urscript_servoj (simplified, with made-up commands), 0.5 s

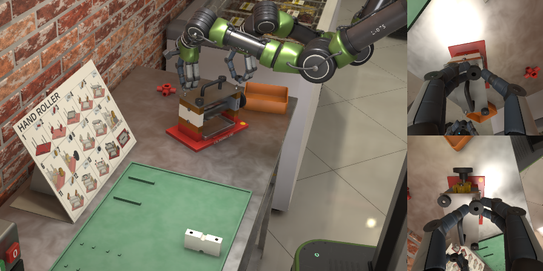R joints -24 12 103 -33 -91 -130, 548 -83 1037, 1 0 -100, -83 56 -1, 19, tips 0 -18 145, 12 18 146, -12 17 146. L joints -14 38 64 26 -70 138, 710 12 1036, 0 -1 -100, 58 -81 1, 19, tips 0 18 145, 12 -17 146, -12 -18 147. Torso joints 762. Base. Camera 531 1581 1859, 6 -84 -54, -99 -11 7
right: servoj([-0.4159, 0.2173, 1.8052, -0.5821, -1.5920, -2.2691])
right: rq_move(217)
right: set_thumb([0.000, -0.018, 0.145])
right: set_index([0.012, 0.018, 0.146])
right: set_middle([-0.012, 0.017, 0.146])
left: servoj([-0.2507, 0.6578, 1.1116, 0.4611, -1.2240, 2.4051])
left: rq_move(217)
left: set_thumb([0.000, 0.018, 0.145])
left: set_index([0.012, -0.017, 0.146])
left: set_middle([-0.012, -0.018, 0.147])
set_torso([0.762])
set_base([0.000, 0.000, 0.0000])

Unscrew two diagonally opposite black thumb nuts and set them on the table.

right: servoj([-0.5956, 0.0265, 1.8885, -0.6181, -1.5502, -2.1405])
right: rq_move(247)
right: set_thumb([0.000, -0.008, 0.140])
right: set_index([0.012, 0.008, 0.143])
right: set_middle([-0.012, 0.008, 0.143])
left: servoj([-0.1203, 0.5215, 1.1775, 0.4746, -1.1607, 2.3730])
left: rq_move(248)
left: set_thumb([0.000, 0.010, 0.142])
left: set_index([0.012, -0.011, 0.144])
left: set_middle([-0.012, -0.010, 0.144])
set_base([0.000, 0.000, 0.0007])
